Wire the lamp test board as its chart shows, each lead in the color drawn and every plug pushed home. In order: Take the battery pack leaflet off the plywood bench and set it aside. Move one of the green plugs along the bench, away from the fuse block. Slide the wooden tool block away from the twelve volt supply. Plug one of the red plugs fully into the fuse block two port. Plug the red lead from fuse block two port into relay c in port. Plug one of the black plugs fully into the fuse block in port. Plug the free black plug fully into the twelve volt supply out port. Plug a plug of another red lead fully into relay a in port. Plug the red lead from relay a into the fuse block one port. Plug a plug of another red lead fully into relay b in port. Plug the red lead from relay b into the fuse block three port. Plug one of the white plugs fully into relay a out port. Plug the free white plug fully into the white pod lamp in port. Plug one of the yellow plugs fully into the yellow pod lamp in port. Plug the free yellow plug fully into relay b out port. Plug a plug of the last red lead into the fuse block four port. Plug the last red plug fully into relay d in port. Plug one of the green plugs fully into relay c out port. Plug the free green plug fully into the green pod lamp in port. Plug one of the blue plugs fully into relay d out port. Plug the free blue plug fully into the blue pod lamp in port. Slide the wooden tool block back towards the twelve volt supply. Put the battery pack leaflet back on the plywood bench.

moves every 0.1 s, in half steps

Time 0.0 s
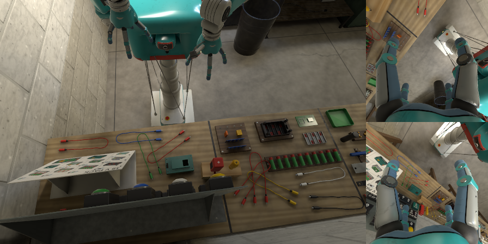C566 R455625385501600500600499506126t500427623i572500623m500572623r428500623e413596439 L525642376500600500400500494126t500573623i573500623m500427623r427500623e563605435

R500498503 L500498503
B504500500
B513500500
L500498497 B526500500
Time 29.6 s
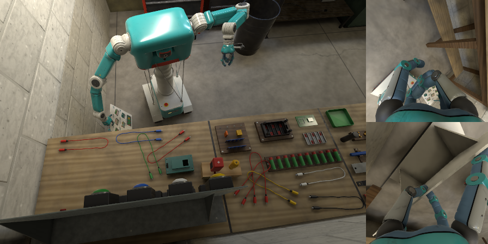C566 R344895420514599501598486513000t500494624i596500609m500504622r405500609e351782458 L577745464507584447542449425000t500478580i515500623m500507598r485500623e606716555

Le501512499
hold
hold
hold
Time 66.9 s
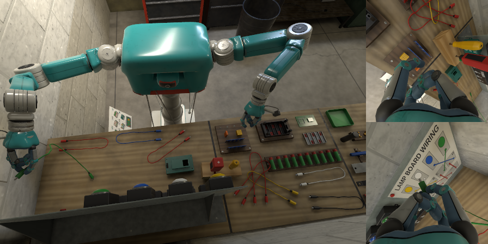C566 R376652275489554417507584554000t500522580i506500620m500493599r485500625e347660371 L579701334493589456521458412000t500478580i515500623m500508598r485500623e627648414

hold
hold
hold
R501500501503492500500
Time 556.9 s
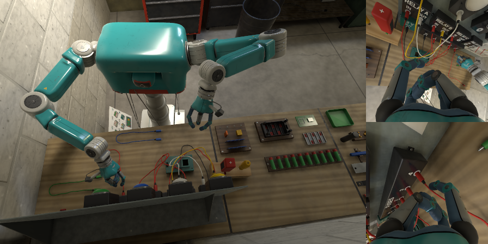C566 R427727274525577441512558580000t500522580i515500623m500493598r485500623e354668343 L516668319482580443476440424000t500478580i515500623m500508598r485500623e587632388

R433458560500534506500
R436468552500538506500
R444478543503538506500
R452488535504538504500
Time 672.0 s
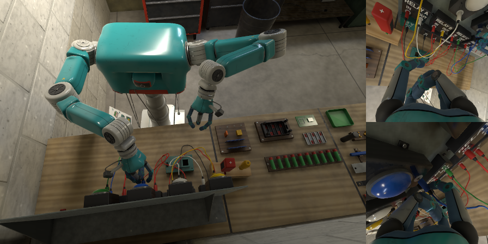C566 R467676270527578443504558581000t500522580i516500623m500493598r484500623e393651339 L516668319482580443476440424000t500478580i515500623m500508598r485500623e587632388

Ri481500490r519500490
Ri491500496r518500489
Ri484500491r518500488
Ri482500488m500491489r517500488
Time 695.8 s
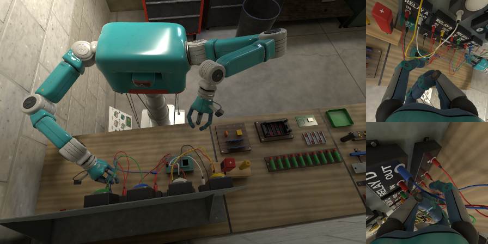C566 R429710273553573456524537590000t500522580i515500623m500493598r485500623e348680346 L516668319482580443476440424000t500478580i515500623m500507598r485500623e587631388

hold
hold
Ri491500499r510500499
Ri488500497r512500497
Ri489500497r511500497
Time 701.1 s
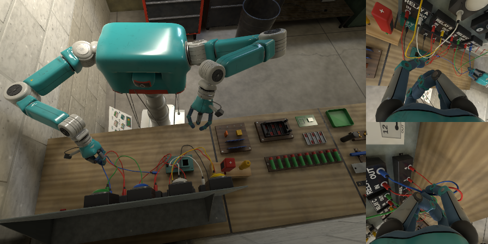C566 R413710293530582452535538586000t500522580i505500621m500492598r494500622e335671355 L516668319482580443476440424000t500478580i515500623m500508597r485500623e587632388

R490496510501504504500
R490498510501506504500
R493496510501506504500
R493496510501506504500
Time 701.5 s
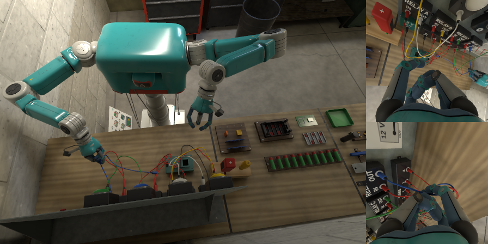C566 R411710294525584452537538585000t500522580i505500621m500493598r494500622e334670355 L516668319482580443476440424000t500478580i515500623m500507598r485500623e587632388

R490496510500506503500
R490498510500506503500
R492498511501504504500
R496496507
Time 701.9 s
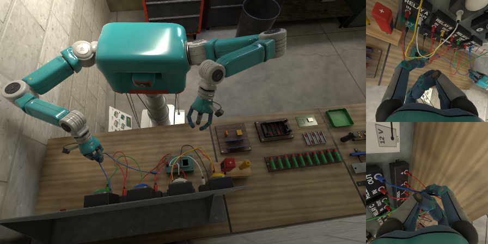C566 R410710296522585451539538584000t500522580i505500621m500493598r494500622e334670356 L516668319482580443476440424000t500478580i515500623m500508598r485500623e587632388

hold
hold
hold
R499496504500502500500
R494496506501504501500
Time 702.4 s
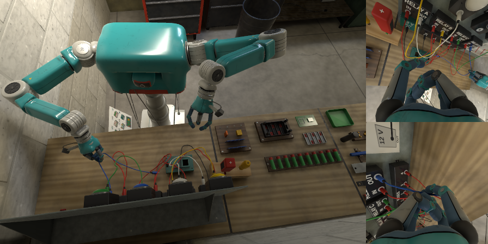C566 R410710296521585452539538584000t500522580i505500621m500492598r494500622e334669356 L516668319482580443476440424000t500478580i515500623m500508598r485500623e587632388

R490496507503506503500
R489496509501506504500
R490496507501506504500
R490496507503506503500
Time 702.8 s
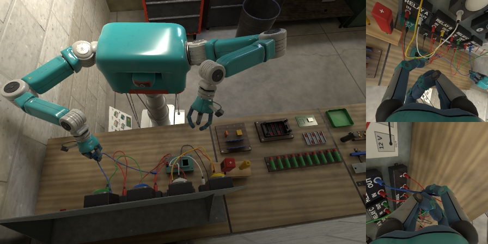C566 R407709297517586452542538583000t500522580i505500621m500493598r494500622e334668356 L516668319482580443476440424000t500478580i515500623m500507598r485500623e587632388

R489496509503506503500
R489496509503508503500
R489496509501508504500
R492496509501506504500
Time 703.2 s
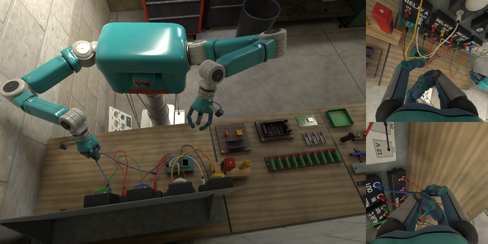C566 R405709299512587453545537581000t500522580i505500621m500492598r493500622e334668356 L516668319482580443476440424000t500478580i515500623m500508597r485500623e587632388

R489494509503506503500
R489494509503506503500
R489496509501506501500
R489496509503506503500
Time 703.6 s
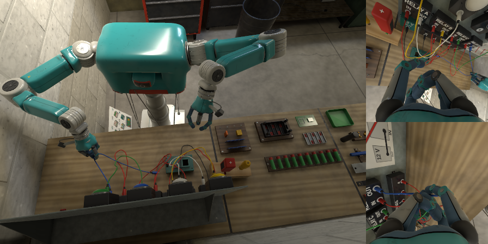C566 R403709300509588454548537580000t500522580i504500621m500493598r492500623e333667356 L516668319482580443476440424000t500478580i515500623m500507598r485500623e587632388

R489496509501506504500
R490496510501506504500
R489496509503506503500
R489496509503506503500
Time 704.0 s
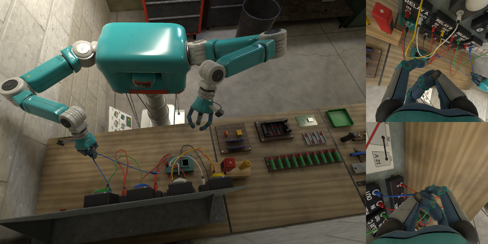C566 R401709301504589455551537578000t500522580i503500620m500493598r490500624e333666356 L516668318482580443476440424000t500478580i515500623m500508598r485500623e587632388

R500498503500500500500
hold
hold
hold
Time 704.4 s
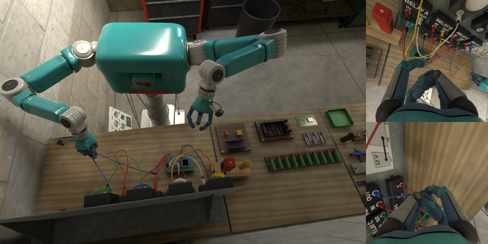C566 R401709301504589455551537578000t500522580i503500620m500493598r490500624e334666356 L516668319482580443476440424000t500478580i515500623m500507598r485500623e587632388

hold
hold
R501490501500496500500
R503484497501490501500
R506480494501486504500
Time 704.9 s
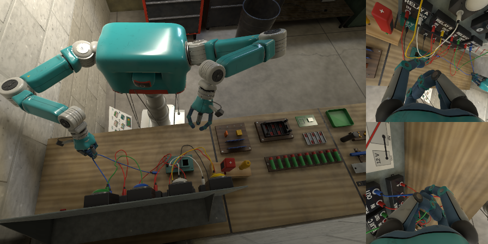C566 R402708300505590456548537580000t500522580i503500620m500493598r491500623e334665356 L516668319482580443476440424000t500478580i515500623m500508598r485500623e587632388

R506478494501484504500
R506476494500484503500
R504476496501484504500
R503476497501482504500
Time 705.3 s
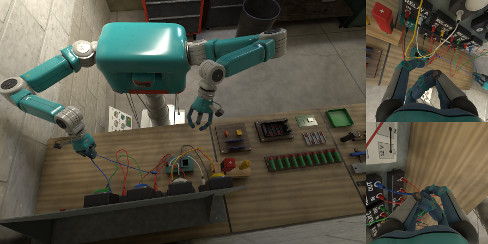C566 R403704299507590458537537585000t500522580i503500620m500492598r493500623e335664355 L516668319482580443476440424000t500478580i515500623m500508598r485500623e587632388

R503474497501482504500
R503476497501482507500
R504478499501482507500
R504478499501482504500
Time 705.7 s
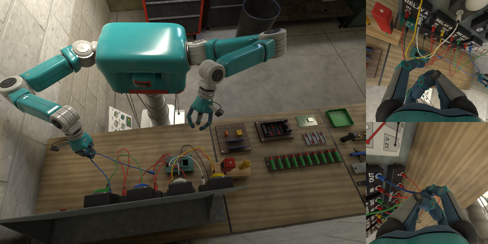C566 R404699298509591460523537590000t500522580i504500620m500493598r493500622e336661355 L516668319482580443476440424000t500478580i515500623m500507598r485500623e587632388

R503476500501482504500
R501476499500484506500
R503478497500484506500
R504478496501482507500
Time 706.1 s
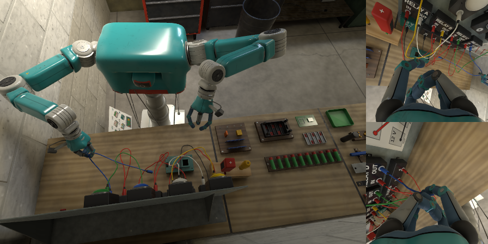C566 R404695297511592462510537592000t500522580i504500620m500493598r493500622e337659354 L516668319482580443476440424000t500478580i515500623m500508598r485500623e587632388

R503478497500482506500
R503478497500482506500
R501476496499482507500
R503476494499482507500
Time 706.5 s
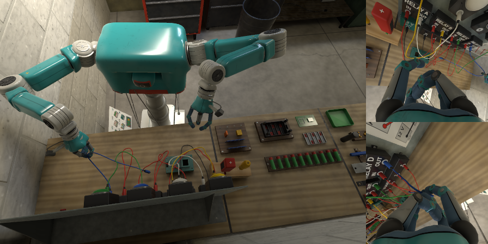C566 R405691296511592463496537593000t500522580i504500620m500493598r494500622e339657353 L516668319482580443476440424000t500478580i515500623m500507598r485500623e587632388

R503478494497482506500
R501478496499484504500
R501478496500484506500
R503478497499482507500
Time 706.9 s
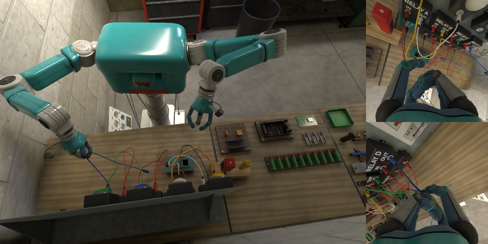C566 R405687294512593464482538591000t500522580i504500621m500493598r493500622e341656352 L516668319482580443476440424000t500478580i515500623m500508598r485500623e587632388

R503480497499482507500
R500480497499486504500
R501484499499488504500
R500488500
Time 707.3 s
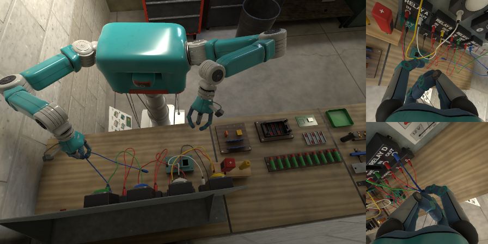C566 R406683293512593465471537588000t500522580i504500621m500492598r493500623e342654352 L516668318482580443476440424000t500478580i515500623m500508598r485500623e587632388

hold
hold
hold
R499496507
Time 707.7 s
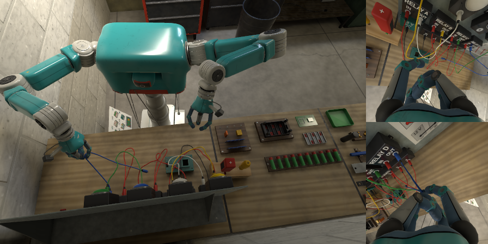C566 R406683293512593465470537588000t500522580i504500621m500493598r493500623e342654352 L516668318482580443476440424000t500478580i515500623m500507598r485500623e587632388

R497492509
R494490511
R495488514
R493488516
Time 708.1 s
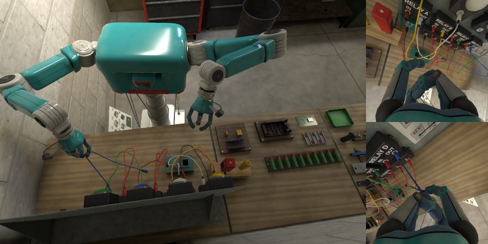C566 R405683295512593465470537588000t500522580i503500620m500492598r490500624e342654352 L516668318482580443476440424000t500478580i515500623m500508597r485500623e587632388

R500496500
hold
hold
hold
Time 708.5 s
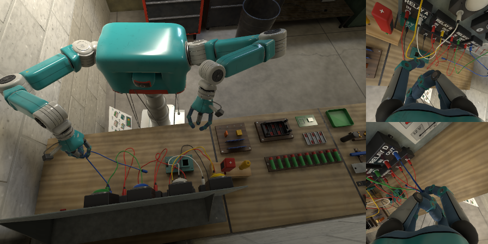C566 R406683294512593465470537588000t500522580i503500620m500493598r491500623e342654352 L516668318482580443476440424000t500478580i515500623m500507598r485500623e587632388

hold
hold
R500510508501504496500
R500528514504510490500
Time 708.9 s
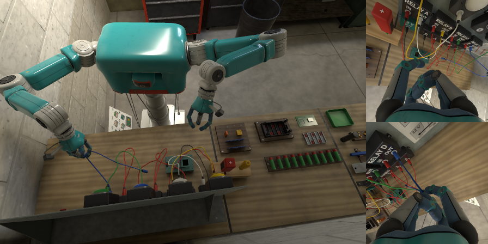C566 R406685295513593465472537589000t500522580i503500620m500493598r493500623e341655352 L516668319482580443476440424000t500478580i515500623m500508598r485500623e587632388

R500538517504512487500
R503542517504512487500
R506546517504512487500
R507548515507512487500
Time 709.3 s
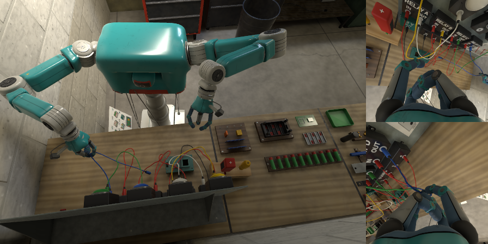C566 R407695298519593467484536592000t500522580i504500621m500492598r494500622e338660354 L516668319482580443476440424000t500478580i515500623m500508598r485500623e587632388

R507550515507512487500
R510550513507510490500
R511550511508508491500
R513548510508508491500
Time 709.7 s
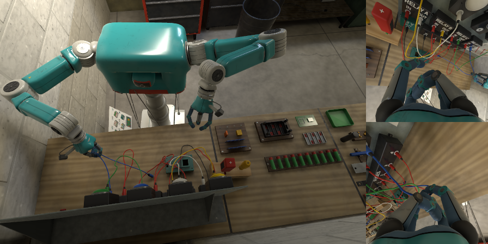C566 R409706300524593471494531595000t500522580i504500621m500493598r494500622e336666354 L516668319482580443476440424000t500478580i515500623m500507598r485500623e587632388

R513548510508508491500
R514542508507506493500
R513534507507504496500
R509524506506502497500
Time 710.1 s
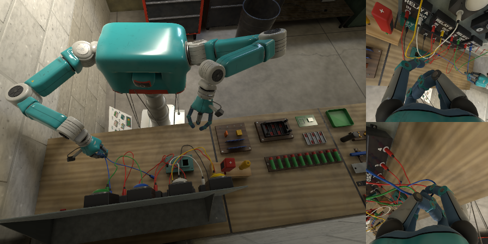C566 R412715302527593475499526597000t500522580i504500621m500492598r494500622e336672353 L516668319482580443476440424000t500478580i515500623m500508597r485500623e587632388

R504512504
hold
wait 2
R499498501
R500500506
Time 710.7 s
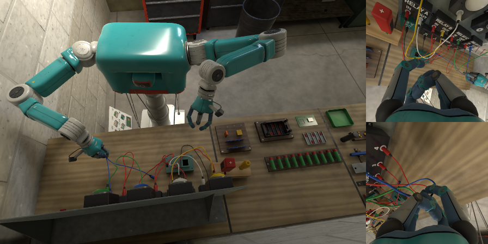C566 R412716302527593476499525597000t500522580i504500621m500493598r494500622e337673353 L516668319482580443476440424000t500478580i515500623m500507598r485500623e587632388

R500502508
R500504511
R500504511
R500504511
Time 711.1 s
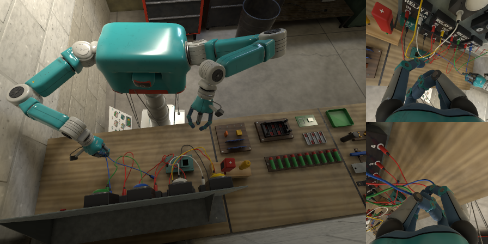C566 R412717304527593476499525597000t500522580i504500621m500493598r494500622e336674354 L516668319482580443476440424000t500478580i515500623m500508598r485500623e587632388

R500504511
R500504511
R502504510
R502504510
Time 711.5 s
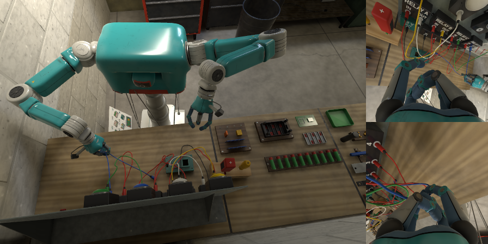C566 R412719306527593476499525597000t500522580i504500621m500493598r494500622e335674354 L516668319482580443476440424000t500478580i515500623m500507598r485500623e587632388

R503504511
R502504513
R500504511
R500504511
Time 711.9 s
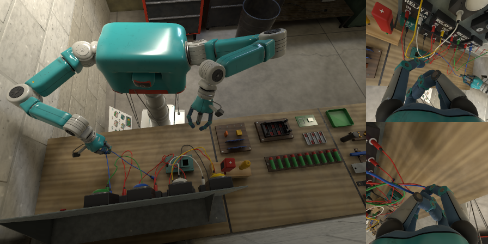C566 R413720308527593476499525597000t500522580i504500621m500493598r494500622e335675355 L516668319482580443476440424000t500478580i515500623m500507598r485500623e587632388

R500504511
R500504511
R500504511
R500504511
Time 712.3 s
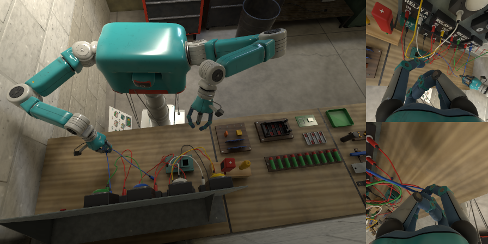C566 R413722310527593476499525597000t500522580i504500621m500492598r494500622e334676356 L516668319482580443476440424000t500478580i515500623m500508598r485500623e587632388

R500504511
R502504513
R503504511
R502504510
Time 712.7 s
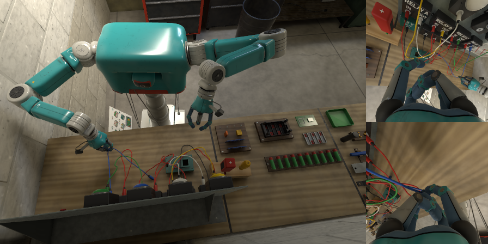C566 R413723312527593476499525597000t500522580i504500621m500493598r494500622e333676356 L516668319482580443476440424000t500478580i515500623m500507598r485500623e587632388

R500502511501500501500
R500502511
R502504513
R502504513
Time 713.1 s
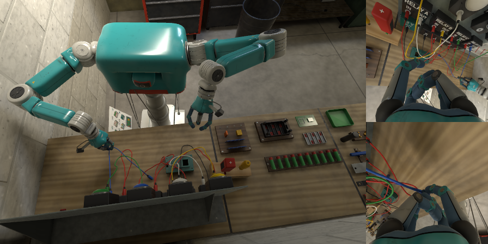C566 R413724314526594476499525597000t500522580i504500621m500493598r494500622e333677356 L516668319482580443476440424000t500478580i515500623m500508598r485500623e587632388

R500504514
R500504514501500501500
R500504514
R500496500500500500500
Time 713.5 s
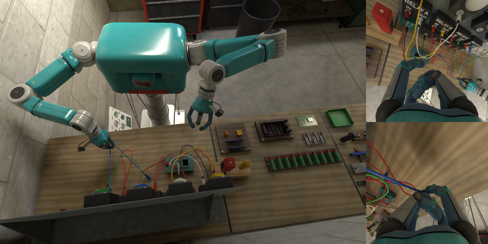C566 R414726316526594477499524597000t500522580i504500621m500493598r494500622e333677356 L516668319482580443476440424000t500478580i515500623m500507598r485500623e587632388

R499494496
hold
hold
hold
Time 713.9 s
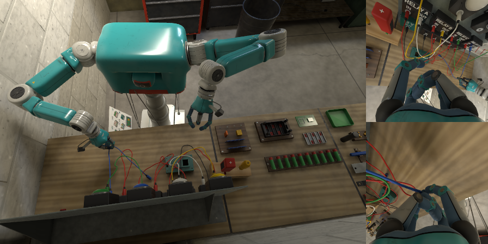C566 R414725315526594477499524597000t500522580i504500621m500493598r494500622e333677356 L516668319482580443476440424000t500478580i515500623m500508598r485500623e587632388

hold
R497498503
R497498506503498503500
R497498511504498504500
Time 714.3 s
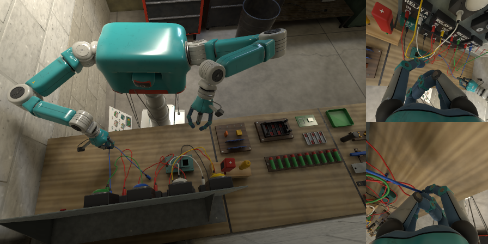C566 R413725315525594477499524597000t500522580i504500621m500492598r494500622e333677356 L516668319482580443476440424000t500478580i515500623m500508598r485500623e587632388

R499498513504498504500
R497498514504498504500
R497500517504498504500
R501498499500500500500
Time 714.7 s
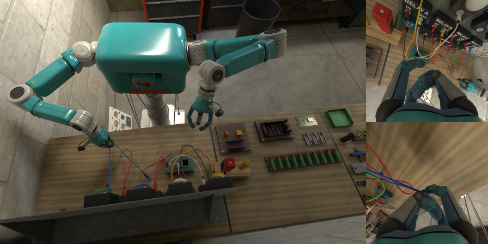C566 R413725317523595480497521598000t500522580i504500621m500493598r494500622e334676356 L516668318482580443476440424000t500478580i515500623m500507598r485500623e587632388

hold
hold
hold
hold
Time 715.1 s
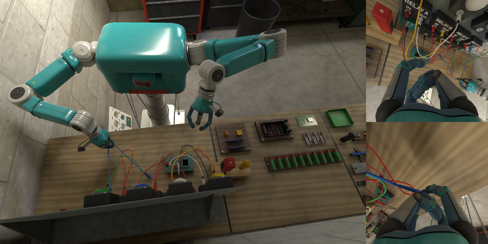C566 R413725316523595480497521598000t500522580i504500621m500493598r494500622e334677356 L516668319482580443476440424000t500478580i515500623m500508598r485500623e587632388

hold
hold
R486486495497496503500
R472476489493494507500
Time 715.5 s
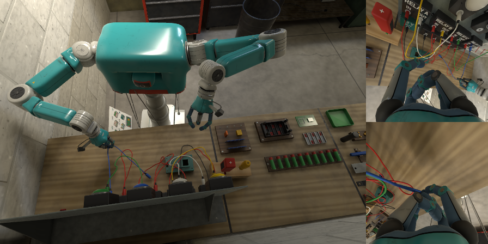C566 R413725316523595480497521598000t500522580i504500621m500493598r494500622e333676356 L516668319482580443476440424000t500478580i515500623m500507598r485500623e587632388

R464470485492494509500
R463466483492492509500
R464464482492492509500t500501505
R466462483492494509500
